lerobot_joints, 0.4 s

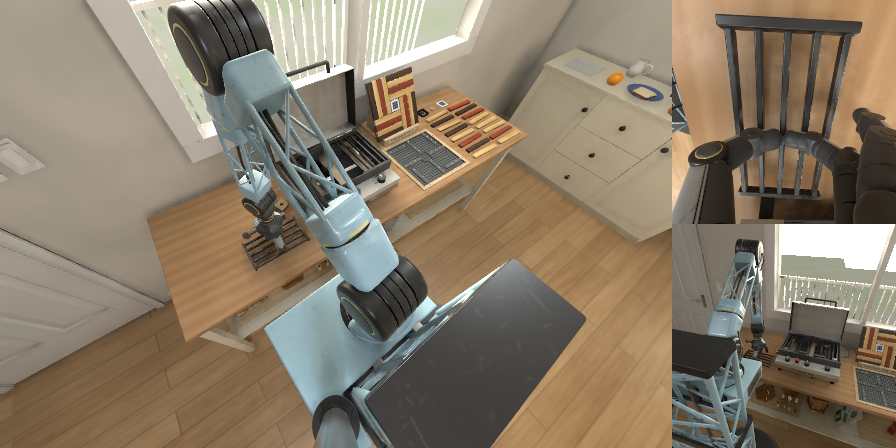R joints -5 46 3 129 -19 5 29, 536 65 43, 1 1 -100, 100 -5 1, 0, tips 0 -14 159, 30 98 175, 0 9 161, -30 97 175. Torso joints 598. Base. Camera -4 162 955, 42 -32 -85, -60 -80 0
{"j1.pos": -5.0, "j2.pos": 45.9, "j3.pos": 2.8, "j4.pos": 128.5, "j5.pos": -19.3, "j6.pos": 5.1, "j7.pos": 29.1, "grip.pos": 0, "thumb_x.pos": 0.0, "thumb_y.pos": -14.0, "thumb_z.pos": 158.7, "index_x.pos": 30.3, "index_y.pos": 97.9, "index_z.pos": 175.2, "middle_x.pos": 0.0, "middle_y.pos": 9.1, "middle_z.pos": 161.2, "ring_x.pos": -30.3, "ring_y.pos": 97.4, "ring_z.pos": 174.9, "t1.pos": 598.5, "forward.pos": 0.0, "left.pos": 0.0, "turn_left.pos": 0.0}

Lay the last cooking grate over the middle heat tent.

{"j1.pos": -3.3, "j2.pos": 42.3, "j3.pos": 4.6, "j4.pos": 129.3, "j5.pos": -18.9, "j6.pos": 8.3, "j7.pos": 28.4, "grip.pos": 0, "thumb_x.pos": 0.0, "thumb_y.pos": 4.9, "thumb_z.pos": 143.7, "index_x.pos": 30.3, "index_y.pos": 94.8, "index_z.pos": 176.5, "middle_x.pos": 0.0, "middle_y.pos": -19.9, "middle_z.pos": 136.2, "ring_x.pos": -30.3, "ring_y.pos": 94.3, "ring_z.pos": 176.7, "t1.pos": 598.8, "forward.pos": 0.0, "left.pos": 0.0, "turn_left.pos": 0.0}
